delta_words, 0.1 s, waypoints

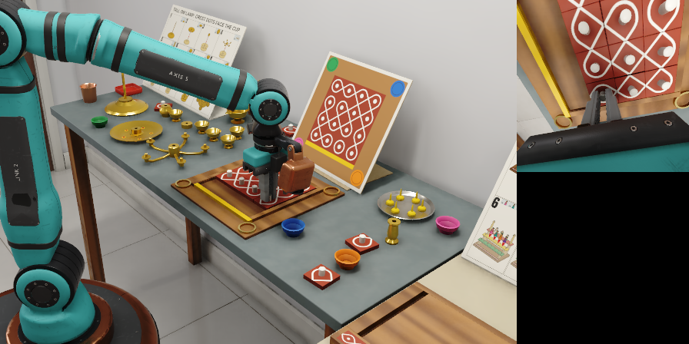R 21 669 1168, 0 100 0, 78 0 63, 11. Camera 703, 0 46 89, 100 0 0

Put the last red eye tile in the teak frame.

R right 0 open 21
